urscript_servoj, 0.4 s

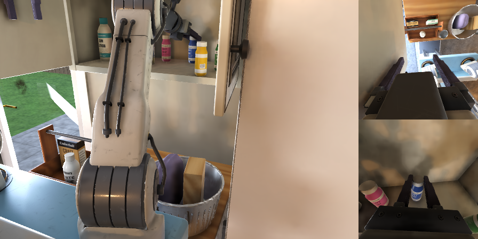R joints -20 35 61 119 -34 69, 982 -61 1500, 91 -20 -36, -21 -98 0, 29. L joints 15 -4 69 0 115 -15, 533 255 1575, 0 0 -100, 0 -100 0, 80. Torso joints 932. Camera 14 -384 1574, 86 34 -37, 37 -93 1
servoj([-0.3446, 0.6076, 1.0679, 2.0737, -0.5998, 1.2025]) # right
rq_move(163) # right
servoj([0.2696, -0.0675, 1.2031, 0.0009, 2.0057, -0.2693]) # left
rq_move(0) # left
set_torso([0.932])

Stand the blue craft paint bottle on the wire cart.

servoj([-0.3465, 0.6101, 1.0325, 2.1135, -0.6180, 1.1541]) # right
rq_move(195) # right
